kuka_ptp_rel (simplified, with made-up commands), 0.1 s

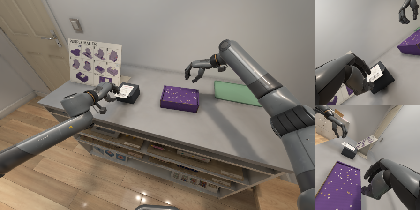R joints 63 44 -36 65 99 -67 -39, 726 -152 1007, 6 24 -97, 47 85 24, 22, tips 17 28 124, 25 66 124, 6 66 125, -14 66 121. L joints 7 71 -26 121 9 -29 62, 607 259 967, 51 -13 -85, -83 20 -53, 22, tips 17 -27 123, 25 -66 124, 6 -66 124, -14 -66 121. Torso joints 631. Base. Camera 131 5 1388, 70 4 -71, 5 -100 0

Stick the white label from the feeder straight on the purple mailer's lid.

R: PTP_REL {A1 1.90, A2 -2.15, A3 1.49, A4 -7.31, A5 1.93, A6 -3.27, A7 -8.10}
R: GRIP(21.9)
L: GRIP(22.0)
